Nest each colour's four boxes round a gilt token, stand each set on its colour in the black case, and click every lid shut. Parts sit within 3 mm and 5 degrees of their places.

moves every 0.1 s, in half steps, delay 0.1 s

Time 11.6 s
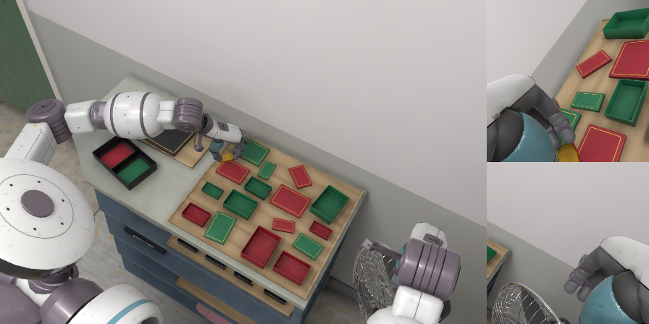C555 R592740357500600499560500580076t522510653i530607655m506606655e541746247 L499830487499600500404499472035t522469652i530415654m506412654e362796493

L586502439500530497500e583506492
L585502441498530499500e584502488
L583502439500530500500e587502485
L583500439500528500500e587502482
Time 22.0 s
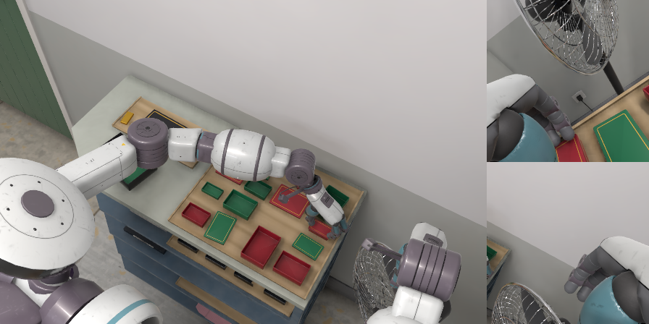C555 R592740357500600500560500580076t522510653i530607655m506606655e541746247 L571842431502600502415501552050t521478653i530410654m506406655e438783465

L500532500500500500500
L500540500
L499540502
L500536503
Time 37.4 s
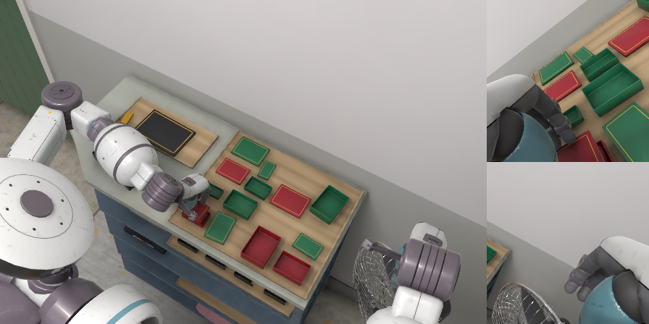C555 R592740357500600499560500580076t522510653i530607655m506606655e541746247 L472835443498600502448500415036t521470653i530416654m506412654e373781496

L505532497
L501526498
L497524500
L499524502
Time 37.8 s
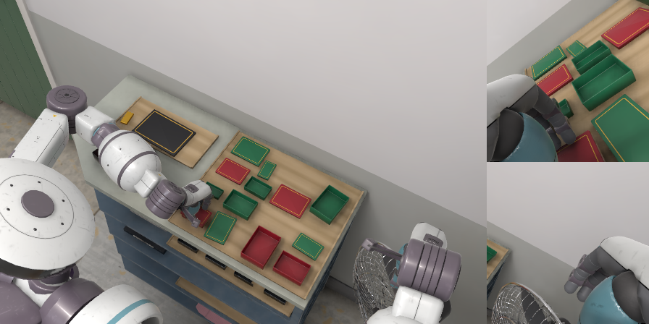C555 R592740357500600500560500580076t522510653i530607655m506606655e541746247 L473841443498600502448501415036t521470653i530416654m506412654e373784495

L500526500
L500534500
L499538502
hold
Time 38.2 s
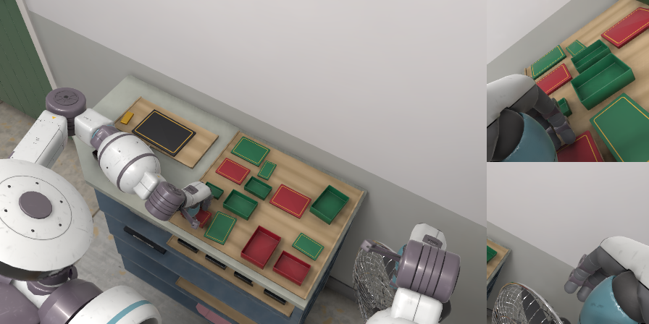C555 R592739356500600500560500580076t522510653i530607655m506606655e541747247 L473841443499600502448501414036t520470652i530415654m506411654e373785495

L499534502
L499524502500500503500e503500500
L499514502e503498500
L499508502
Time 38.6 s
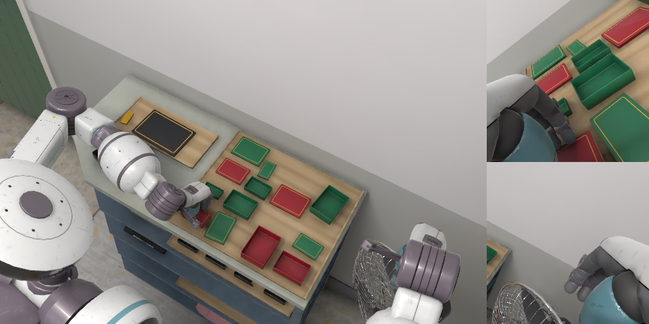C555 R592740356500600500560500580076t522510653i530607655m506606655e541747247 L473841443499600502448501414036t521470652i530416654m506411654e373784495

L499504502
L499502502
L499498502
L499492502
L500478500
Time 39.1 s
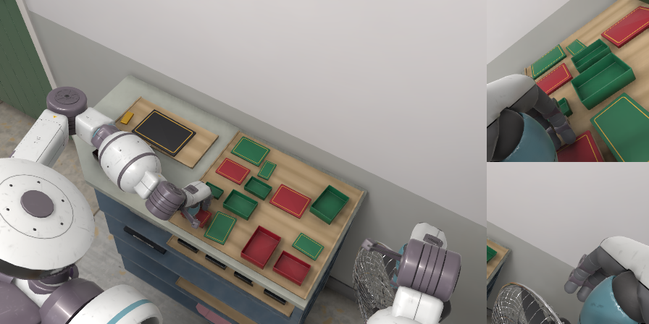C555 R592740357500600500560500580076t522510653i530607655m506606655e541746247 L473841443498600502448501414036t521469653i530415654m506411654e373783495

L500460500e505474504
L500452500e505470504
L501454498e505474504
L501466498e502484504
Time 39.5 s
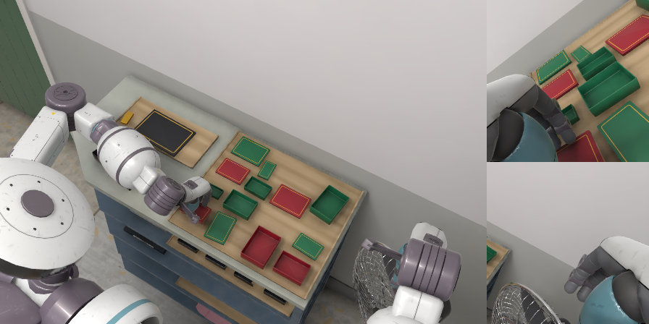C555 R592740357500600500560500580076t522510653i530607655m506606655e541746247 L473832443498600502448501414036t521469653i530415654m506411654e374778496

L500486500e502492501
hold
hold
hold
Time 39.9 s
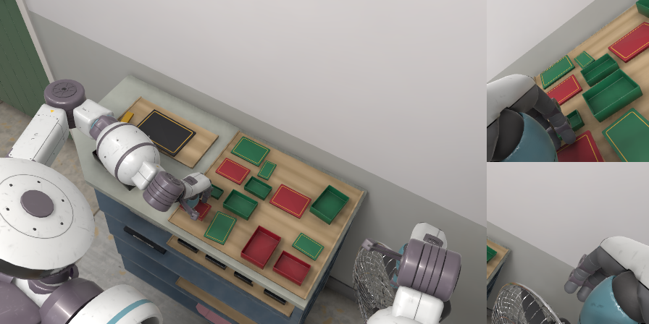C555 R592740357500600500560500580076t522510653i530607655m506606655e541746247 L473829443498600502448501414036t521469653i530415654m506411654e374777496

L516500490
L537500479e551496493
L561500465e580468489
L576500457e601456481
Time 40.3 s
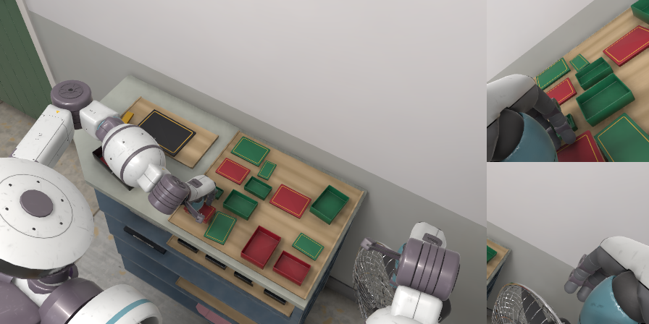C555 R592740357500600499560500580076t522510653i530607655m506606655e541746247 L480830439498600502448501414036t521469653i530415654m506411654e384775495

L584498451e606450475
L585500449500498500500e608464466
L587496448e601484462
L587500448e593502459
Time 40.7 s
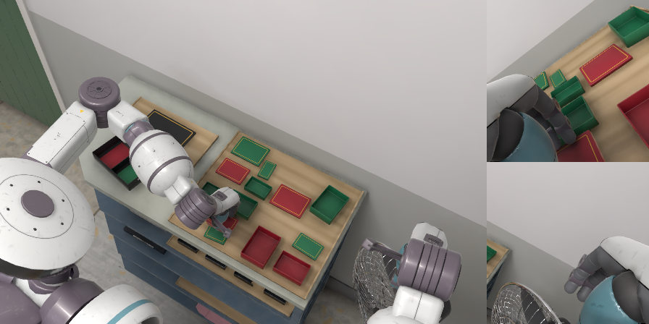C555 R593740357500600499560501580076t522510653i530607655m506606655e541746247 L499830428497600502449500414036t521469653i530415654m506411654e408767488

L587498451e590504453
L587500451e584504451
L587500448500500497500e581502448
L587498448e575504446
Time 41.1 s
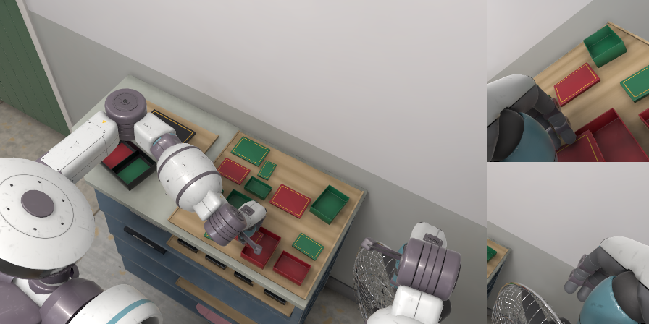C555 R593740357500600499560501580076t522510653i530607655m506606655e541746247 L518829416497600502449500414036t521469653i530415654m506411654e427768476

L587500448e575504440
L587498451e572502438
L581502454e565504440
L575500459e556502443
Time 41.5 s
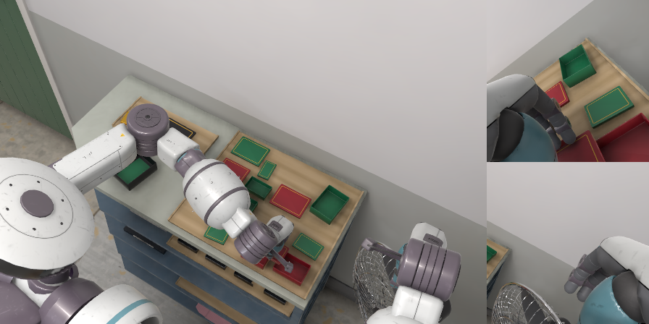C555 R593740357500600499560501580076t522510653i530607655m506606655e541746247 L537829405497600502449500414036t521469653i530415654m506411654e443768463

L558500466e546498452
L538500477500498497500
L519498490
hold
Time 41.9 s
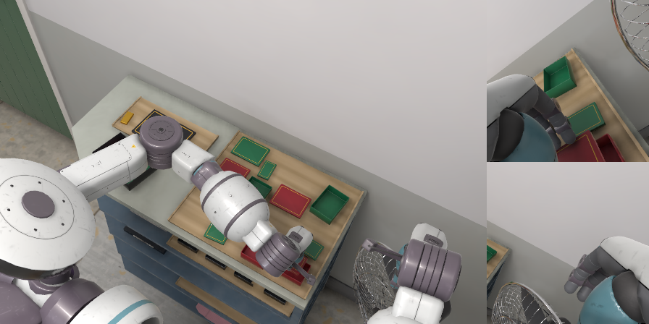C555 R593740357500600499560500580076t522510653i530607655m506606655e541746247 L546829399498600502450500413036t521469653i530415654m506411654e450768455

hold
hold
hold
hold
L508514494500504500500
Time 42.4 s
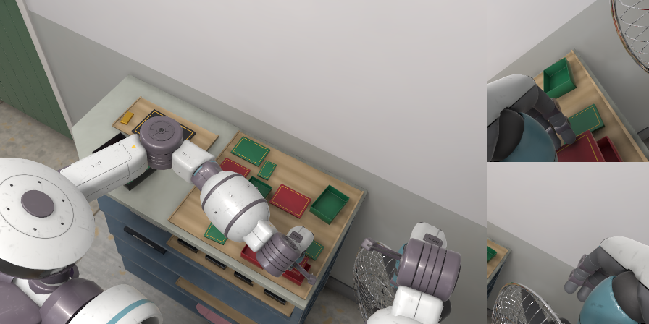C555 R592740357500600500560500580076t522510653i530607655m506606655e541746247 L546829400498600502450501413036t521469653i530415654m506411654e450769455

L513526490
L511534493500502500500
L504536498
L500530500
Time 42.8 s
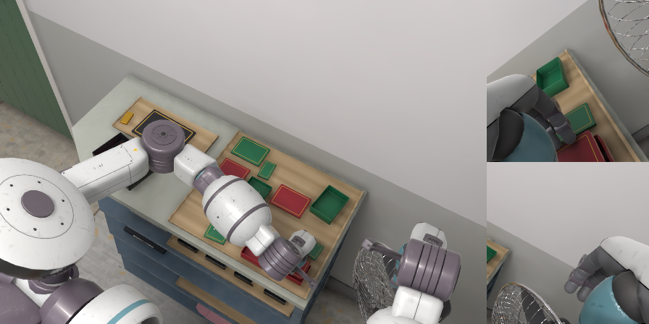C555 R593740357500600500560500580076t522510653i530607655m506606655e541746247 L548835398498600502448500414036t521469653i530415654m506411654e451773453

L500520500
L500510500
hold
hold
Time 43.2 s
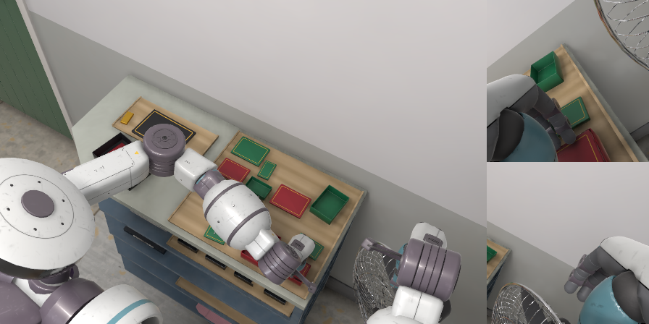C555 R592740357500600500560500580076t522510653i530607655m506606655e541746247 L548839398498600502449501414036t521469653i530415654m506411654e451774453

hold
hold
Le500490500
L499498502
hold
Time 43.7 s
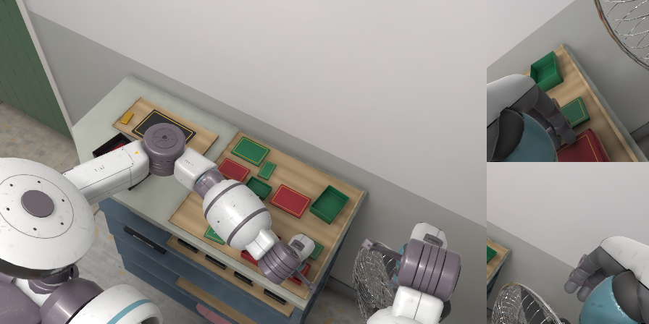C555 R592740357500600500560500580076t522510653i530607655m506606655e541746247 L548839398498600502448501414036t521469653i530415654m506411654e451773453

hold
L500500500
Lt499507500i500496500m500501500
Lt499510500m500501500
Lt499511500i500497499m500499500
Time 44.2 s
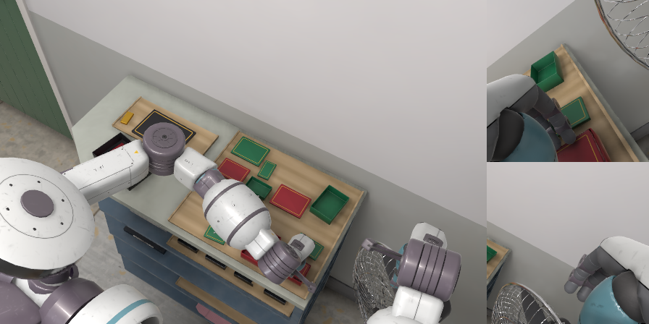C555 R592740357500600500560500580076t522510653i530607655m506606655e541746247 L548839398498600502449501414038t521472653i530414654m506412654e451773453

Lt499506500i500495500m500499500
Lt500501500
Li500497501
hold
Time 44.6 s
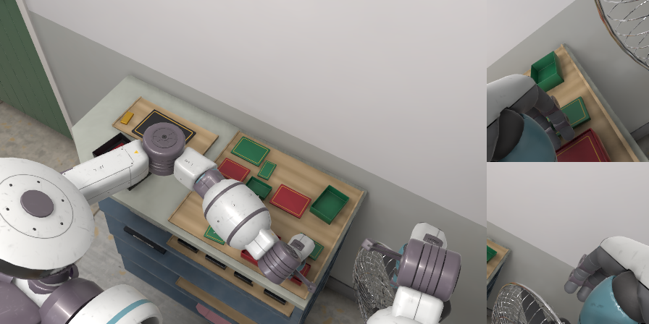C555 R592740357500600500560500580076t522510653i530607655m506606655e541746247 L548839398498600502449501414049t520479653i530408655m506411654e451773453

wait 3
L500484500
L499470502
L497474510498500499500
L494488519497500497500
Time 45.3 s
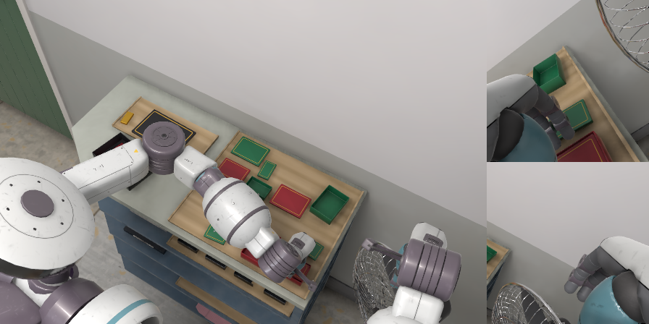C555 R593740357500600500560500580076t522510653i530607655m506606655e541746247 L548835399498600502448501414049t520479653i530408655m506411654e451771455

L497496516497500497500
L500498506
hold
hold
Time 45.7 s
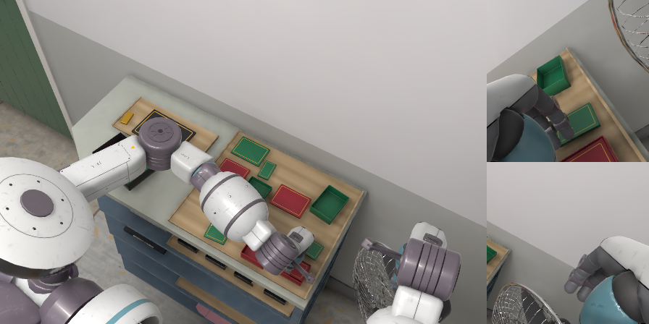C555 R592740357500600500560500580076t522510653i530607655m506606655e541746247 L547834401500600500448500414049t520479653i530408655m506411654e449772456

hold
hold
Lt505497501i500495500m500499500
Lt537479499i501476499m500484504
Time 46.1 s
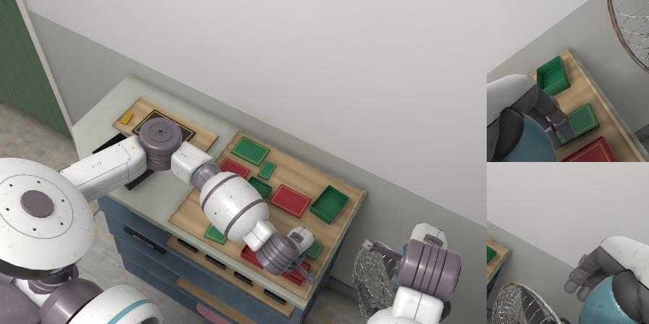C555 R592740357500600500560500580076t522510653i530607655m506606655e541746247 L548834401500600500448500414049t520479653i530408655m506411654e449772456

Lt561453484i503449491m500452503
Lt559431462i506431473m500428490
Lt524423447i506450473m501428473
Lt491439454i504474480m501457476
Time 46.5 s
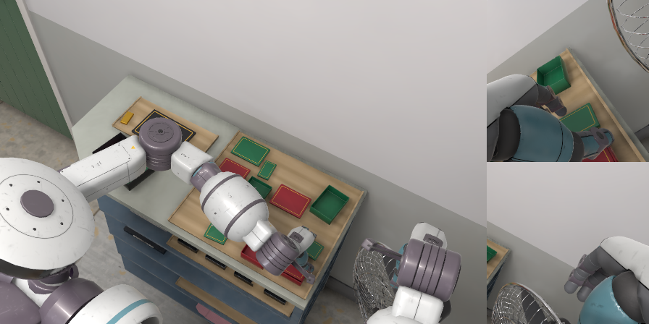C555 R592740357500600500560500580076t522510653i530607655m506606655e541746247 L548834401500600500449500414056t591421627i535342638m505347652e449772456

Lt481466475i502490490
Lt489490495i499500501m500498498
Lt497508508i492527521m499522513
Lt492526515i487568534m499586517
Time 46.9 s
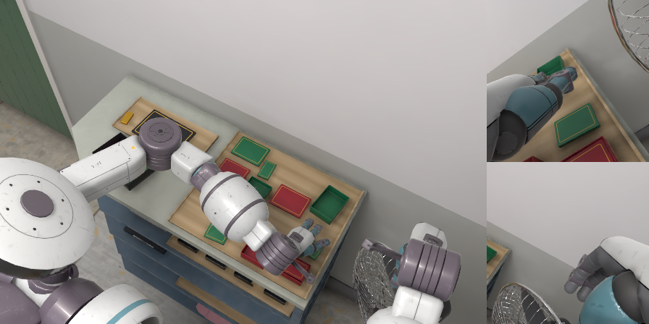C555 R592740357500600500560500580076t522510653i530607655m506606655e541746247 L548834401500600500449500414030t577376595i536330627m506320635e449772456

Lt479542513i492597523m502617476
Lt464552500i498582505m503588448
Lt467542492i501544496m504536447
Lt477528495i500514497
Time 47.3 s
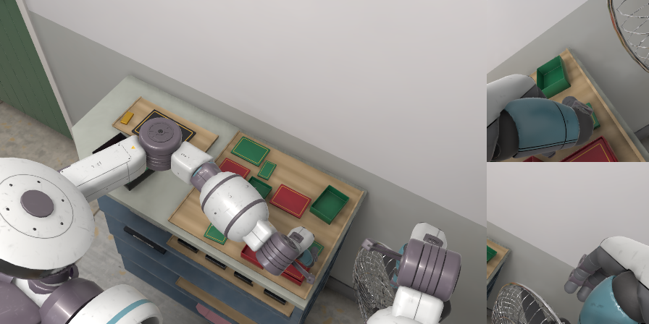C555 R592740357500600500560500580076t522510653i530607655m506606655e541746247 L548834401500600500448500414000t547425607i526433656m508442608e449772456

Lt490511494i500503499
Lt496502496i501506498
L500508500t498500498
L500520500t498499497i500501500
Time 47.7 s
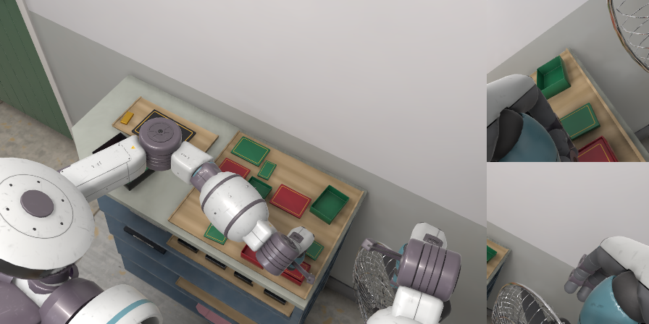C555 R592740357500600500560500580076t522510653i530607655m506606655e541746247 L548834401500600500448500414000t533447604i526440654m509446593e449772456

L500528500
L500528500t499498497e498524499
L500522500t499499498i500501500e496532499
L500516500e497532497
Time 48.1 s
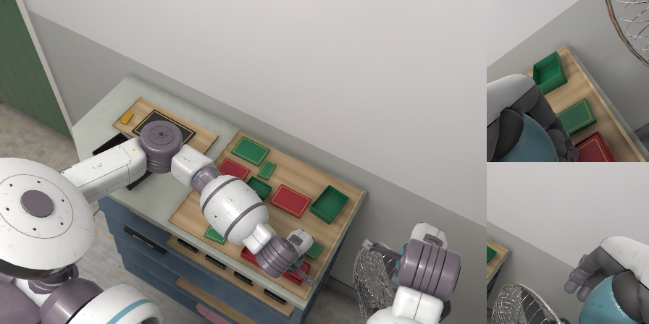C555 R592740357500600500560500580076t522510653i530607655m506606655e541746247 L548840401499600500448500414000t531446601i526440654m509446593e449777456

L498510499e496526499
L495510496
hold
hold
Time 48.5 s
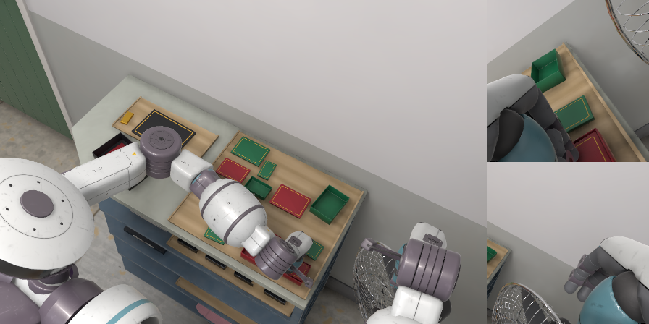C555 R592740357500600500560500580076t522510653i530607655m506606655e541746247 L547840401500600500449500414000t530446600i526440654m509446593e448780456

hold
L497510497
L494510498
L494510498
hold
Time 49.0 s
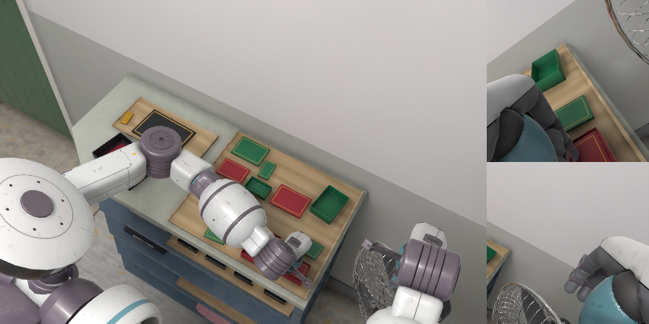C555 R592740357500600500560500580076t522510653i530607655m506606655e541746247 L547840401501600500449501414000t530446600i526440654m509446593e448780456

hold
L495510496i500501500
hold
L495510496
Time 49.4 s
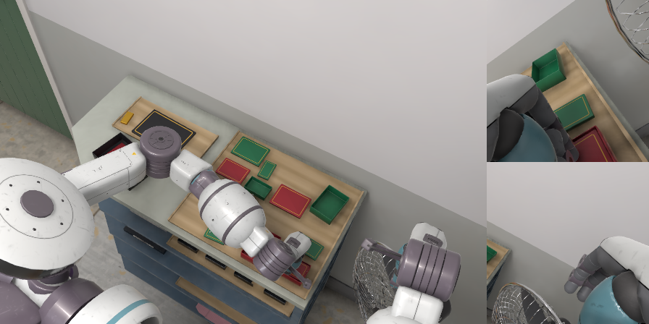C555 R592740357500600500560500580076t522510653i530607655m506606655e541746247 L546840400501600500449501414000t530446600i526440654m509446593e448780456

hold
hold
hold
L498500499i500501500
L498492499
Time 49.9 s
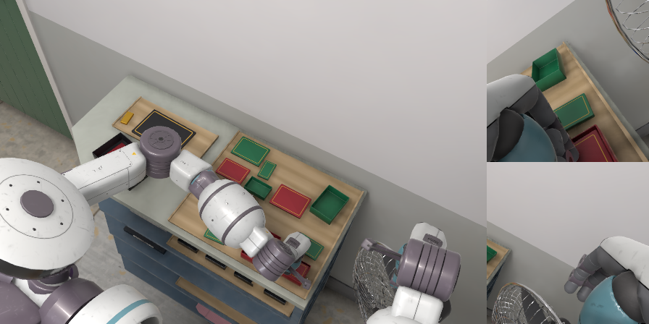C555 R592740357500600500560500580076t522510653i530607655m506606655e541746247 L546840400500600500449500414000t530446600i526440654m509446593e448780456

L498492499
hold
Li500499500
Li500499500
hold
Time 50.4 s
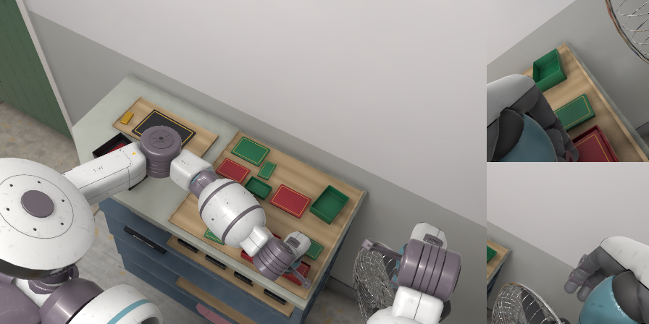C555 R592740357500600500560500580076t522510653i530607655m506606655e541746247 L546839400500600500449500414000t530446600i526441654m509446593e448780456

L492500494
L486502486
L486506486
L489508491
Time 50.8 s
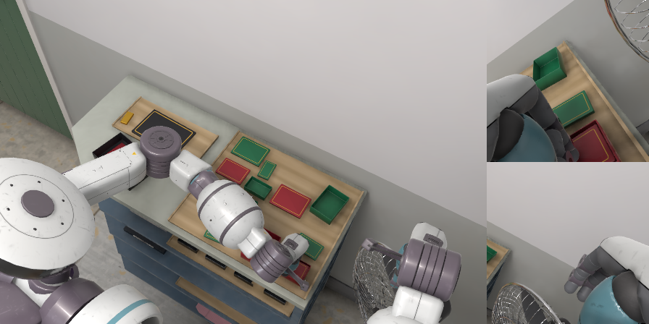C555 R592740357500600500560500580076t522510653i530607655m506606655e541746247 L544839398500600500448500414000t530446600i526441653m509446593e448781456

L495512496
L500512500
L502508501
L503510503i499498501e500496500
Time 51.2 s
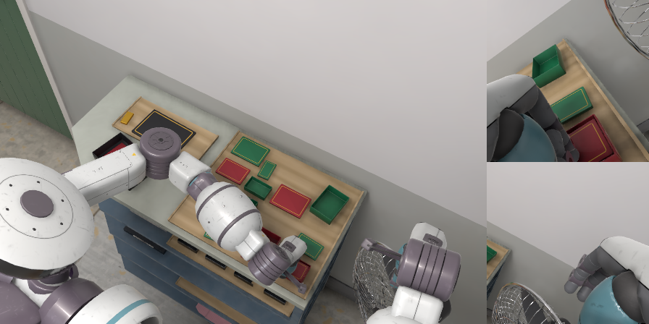C555 R592740357500600500560500580076t522510653i530607655m506606655e541746247 L543840397500600500449500414000t530447600i526441653m509446593e448782456

Li499497501
Li499497501
L502510501
hold
hold
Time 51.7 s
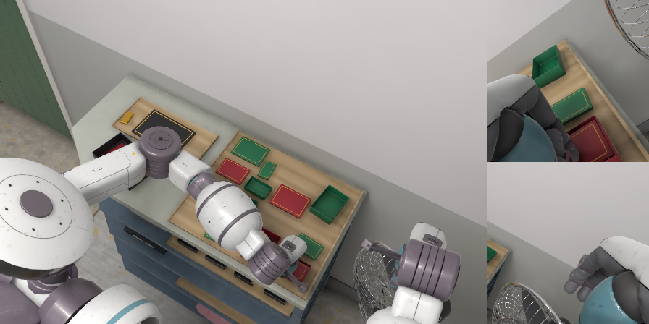C555 R592740357500600500560500580076t522510653i530607655m506606655e541747247 L543840398500600500449500414000t530446600i526442653m509446593e448781456

L503510503i499496501
L505510504
Li499495502
hold
hold
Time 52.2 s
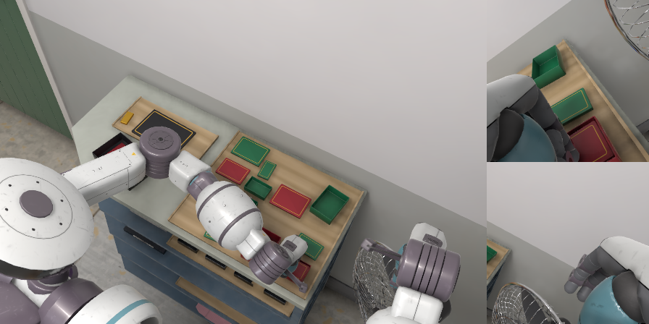C555 R592740357500600500560500580076t522510653i530607655m506606655e541746247 L544840398500600500449500414000t530446600i526442653m509446593e448781456

Li499494502
hold
L503510503
L505510504i499495502
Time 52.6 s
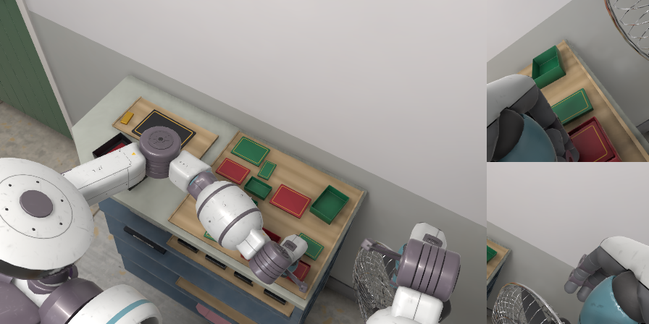C555 R592740357500600500560500580076t522510653i530607655m506606655e541746247 L544840398500600500448500414000t530446600i526442653m509446593e448781456

Li499494502
Li499495502
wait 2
L503510505
L505510507i499495502
